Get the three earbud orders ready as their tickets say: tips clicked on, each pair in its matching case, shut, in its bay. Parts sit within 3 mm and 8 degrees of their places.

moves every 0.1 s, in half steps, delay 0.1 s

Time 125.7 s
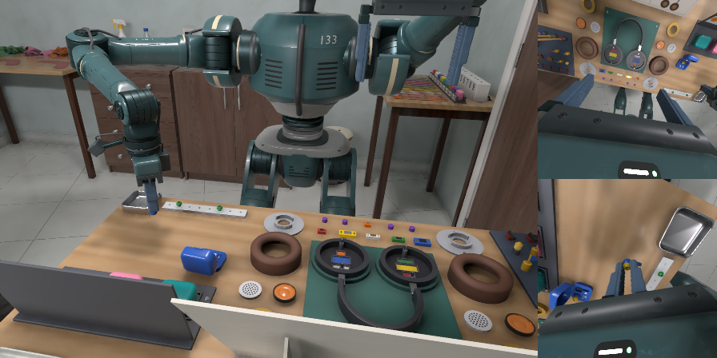C528 R441606415500600500461500592012e396535474 L548531379500600501401500516110e600490430

R502460499
R503422498
R514418488500502500500e507464493
R526440475
R543466456501502502500
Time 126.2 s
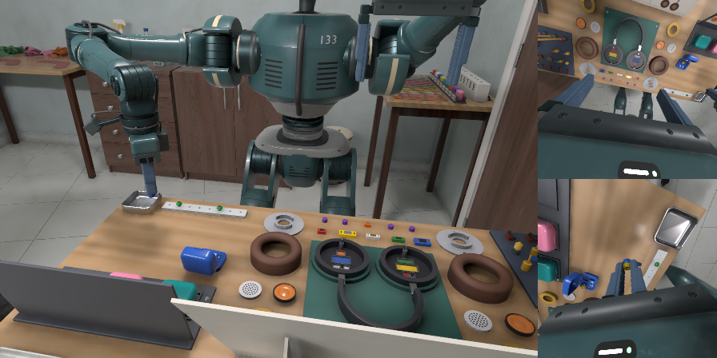C528 R444591413500600500462500592012e398529472 L548531379500600500401500516110e600490430

R558486443500504500500
R567496435500504500500
R569500434500504500500
R569502434499504498500
R565506439497504499500
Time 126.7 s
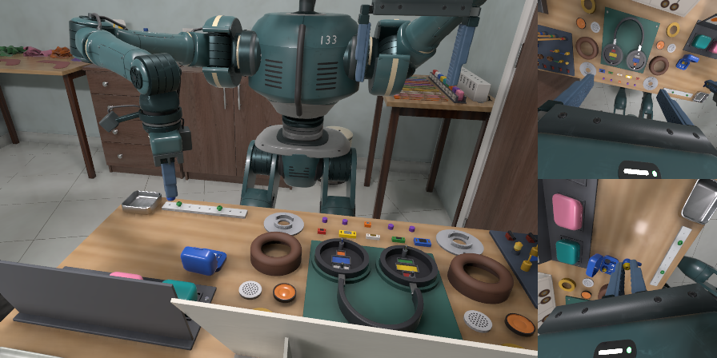C528 R461589395500600501465499594012e412527452 L548531379500600500401500516110e600490430

R551526451498504501500
R536548464
R516572482499502498500
R505582494e508532490
R500554500
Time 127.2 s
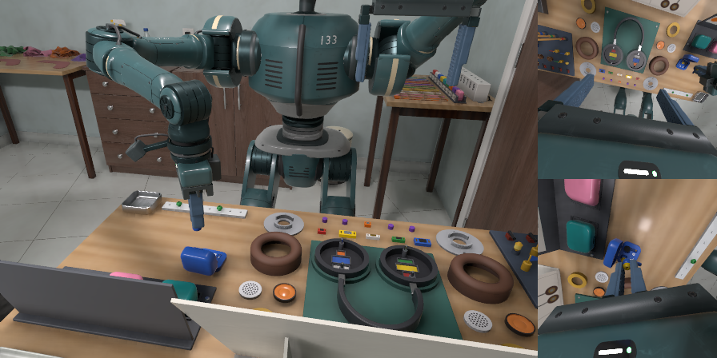C528 R470604387500600500468500595012e422534443 L548531379500600500401500516110e600490430

R500516500
R498502501
hold
hold
hold
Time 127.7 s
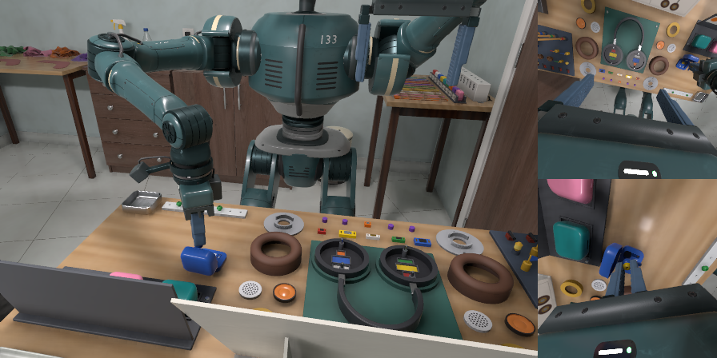C528 R470606387500600500468500595012e422534443 L548531379500600501401500516110e600490430

R500526500
R500550500
R500548500
R500530500
hold
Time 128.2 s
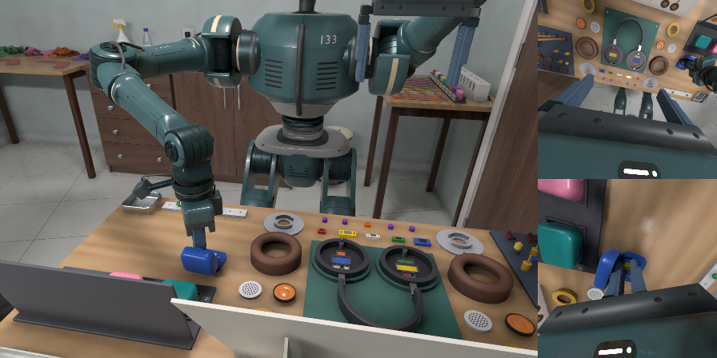C528 R470615387500600500468500595012e422539442 L548531379500600501401500516110e600490430

R500504500
hold
hold
R500502500
hold
R500504500
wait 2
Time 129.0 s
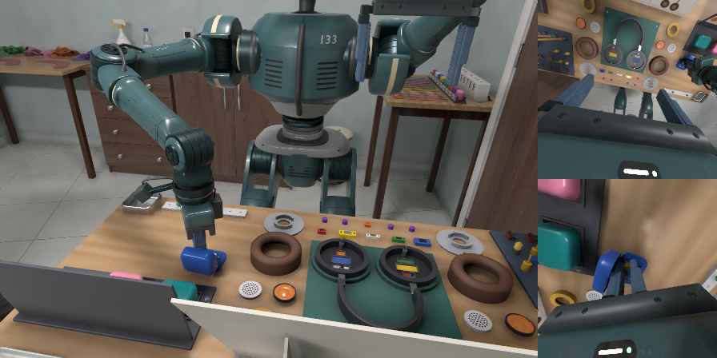C528 R470616387500600500468500595012e422539442 L548531379500600500401500516110e600490430

R500502500500500500510
R500502500500500500505
hold
hold
R500500500
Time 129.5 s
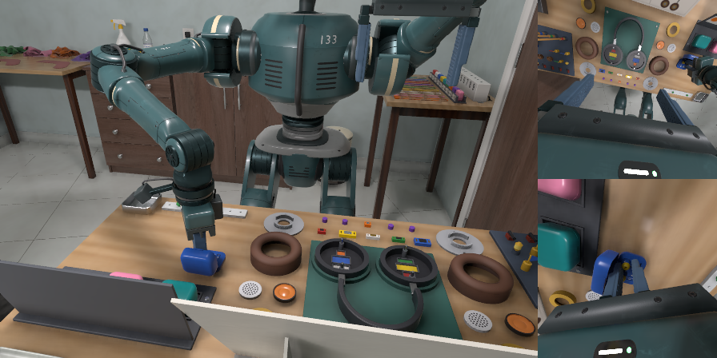C528 R470616387500600500468500595017e422539442 L548531379500600501401500516110e600490430

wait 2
R500486500
R500468500
R500438500
R501412502
R501400502500498500500
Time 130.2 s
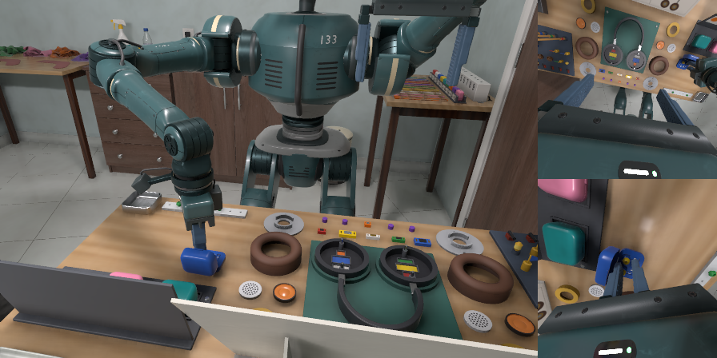C528 R470606387500600500468500595017e421534443 L548531379500600501401500516110e600490430

R500404500501494502513
R499422491503480501500
R499444481502462499500
R499472470500442500500
R498490462500426500500e526498482
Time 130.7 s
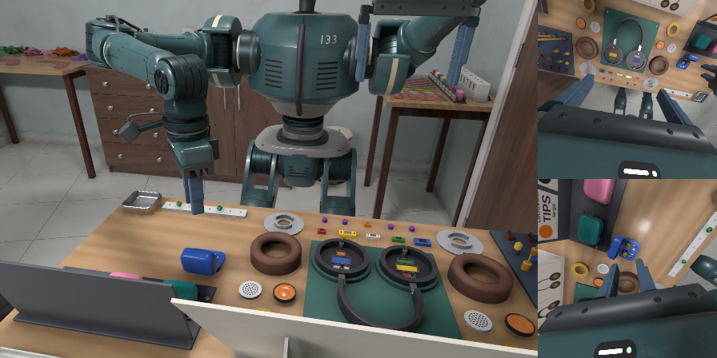C528 R469585383500600500443500582030e423527443 L548531379500600500401500516110e600490430

R497502461500420500500
R497506461500422500500
R497524468500434500500
R499546477500452500500
R499574488500474500500
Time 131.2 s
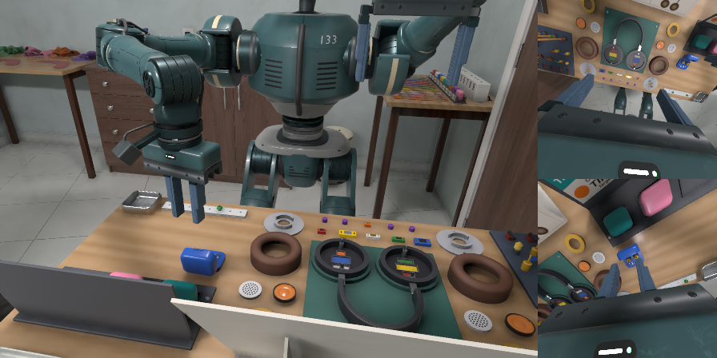C528 R469590374500600500405500531030e430531438 L548531379500600500401500516110e600490430

R499584496
R499556498
R500518500498500501500
hold
hold
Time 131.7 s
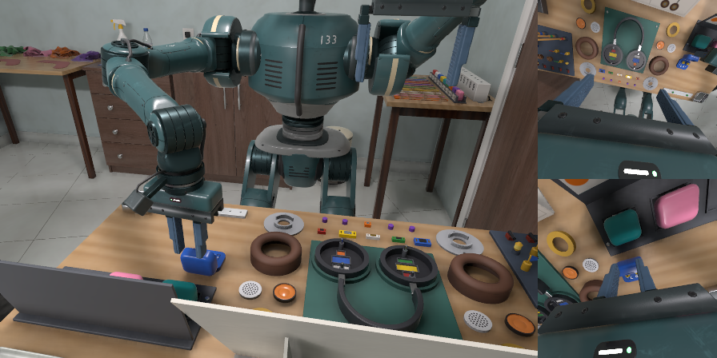C528 R469602374500600500404500527030e430537437 L548531379500600500401500516110e600490430

hold
R500500500
R501510497500496500500
R502528492500490500500
R502532496502488499500
R503520505
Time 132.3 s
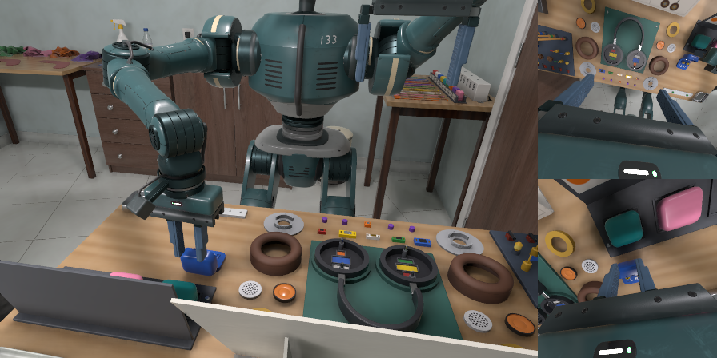C528 R469606373500600500402500522030e431539436 L548531379500600501401500516110e600490430

R505506514
R505496521
R506492527
R505492533
R506498534
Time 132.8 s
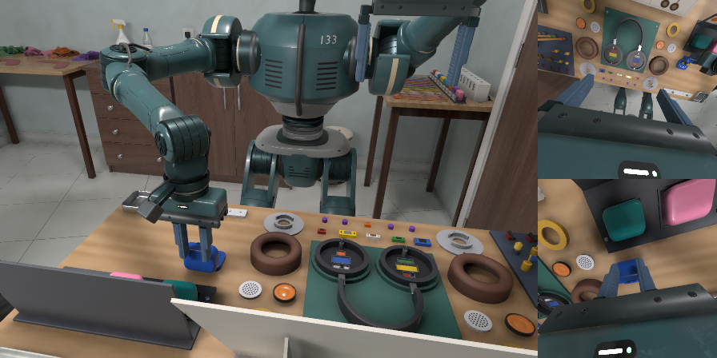C528 R471606378500600500402500521030e427538439 L548531379500600501401500516110e600490430

R506506534500500500500
R506514534
R507520532500500500500e487498509
R506524527
R504524517
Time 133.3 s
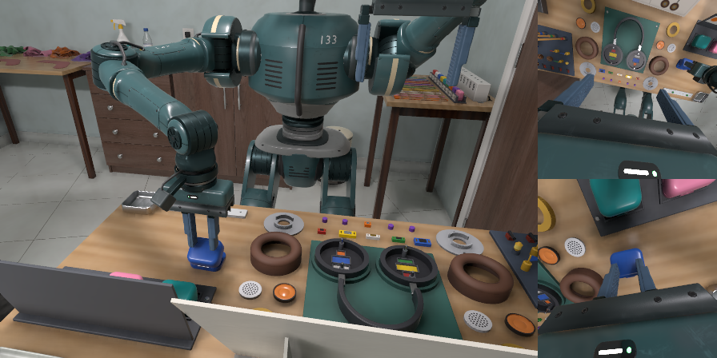C528 R472610388500600500402500521030e423538442 L548531379500600501401500516110e600490430

R503510508500500500520
R500484500
R499464498500500500540
R499458498500500500536
R500468500
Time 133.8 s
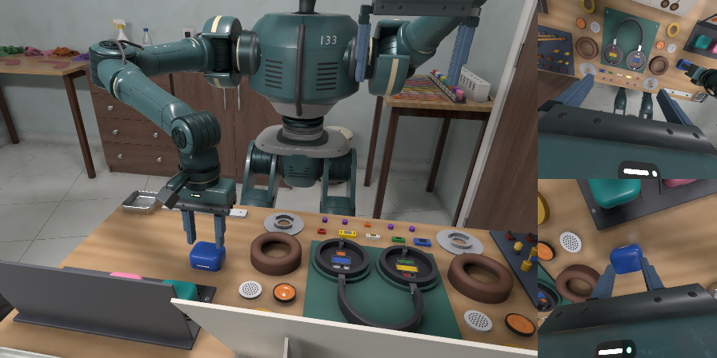C528 R473605389500600500402500521058e422536442 L548531379500600500401500516110e600490430

R500486500
hold
hold
hold
R501522502
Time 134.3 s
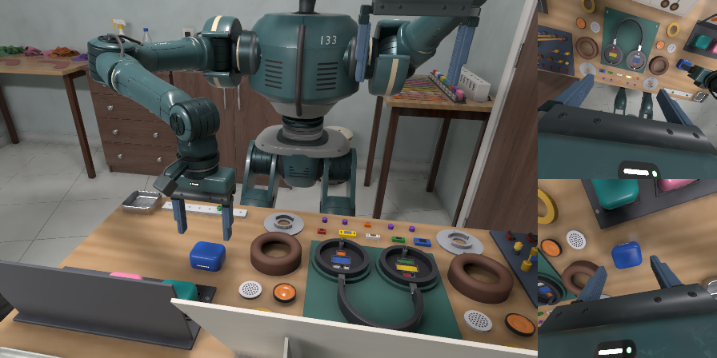C528 R473604388500600500402500521076e422535442 L548531379500600500401500516110e600490430

R501544502
R501554502
R501552502
R503544501
R502532499
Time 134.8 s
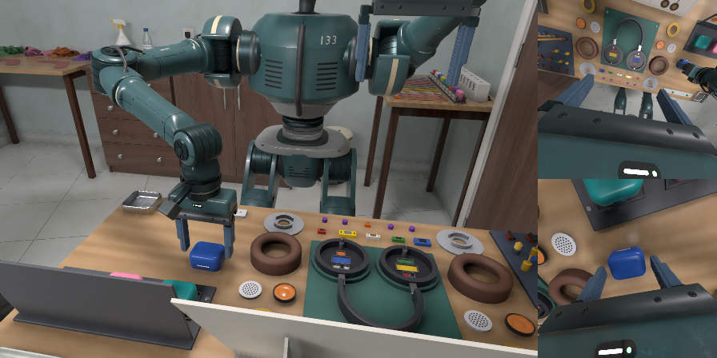C528 R473616389500600500402500521076e423541442 L548531379500600500401500516110e600490430

R500518500
hold
hold
R500500500500500500495
hold
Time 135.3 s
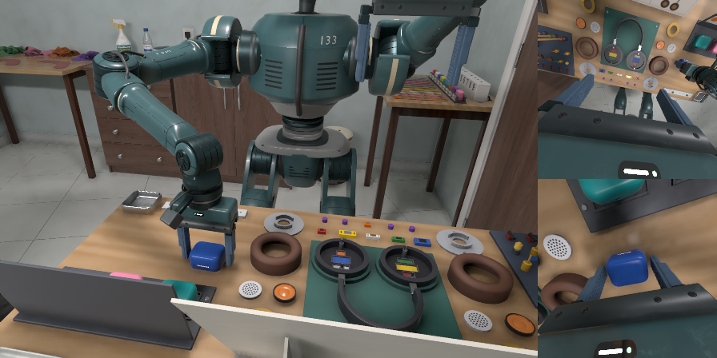C528 R473618389500600500402500521071e423543441 L548531379500600500401500516110e600490430

hold
R500500500500500500495
hold
R500500500500500500495
hold
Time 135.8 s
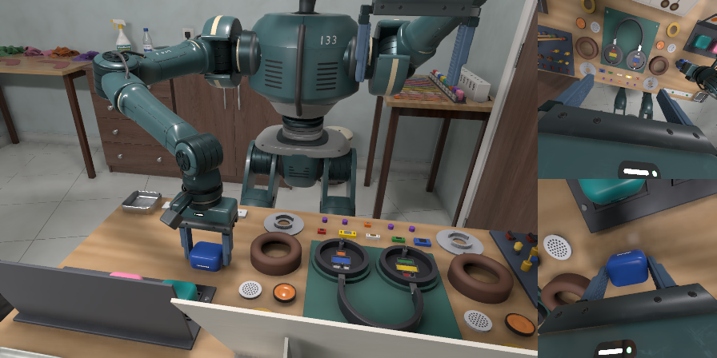C528 R473618389500600500402500521062e423543441 L548531379500600501401500516110e600490430

R500500500500500500495
hold
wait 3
R500488500
R494474499
R472456490
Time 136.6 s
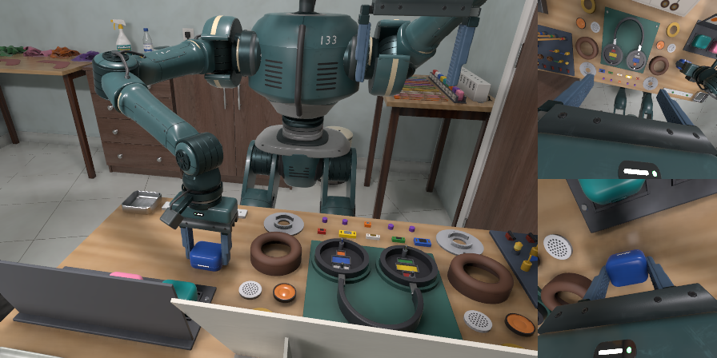C528 R473616389500600500402500521061e423541442 L548531379500600501401500516110e600490430

R445446480
R427452475502498499500
R421466474
R418482471500498500500
R413494468
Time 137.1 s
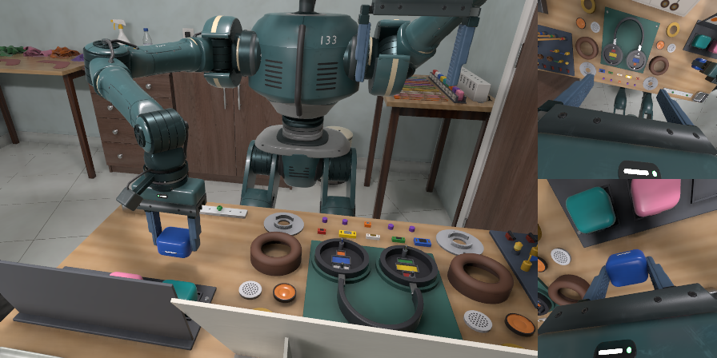C528 R456605383501600500402500520061e417538446 L548531379500600501401500516110e600490430

R409500470500498500500
R409500470500496500500
R411502469
R413504468498498501500
R413508468498498501500
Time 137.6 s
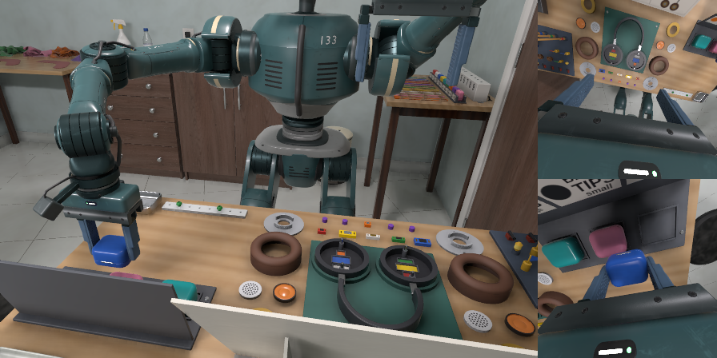C528 R428606373501600500402500518061e416540447 L548531379500600500401500516110e600490431

R418510471
R450508483500498500500
hold
hold
hold
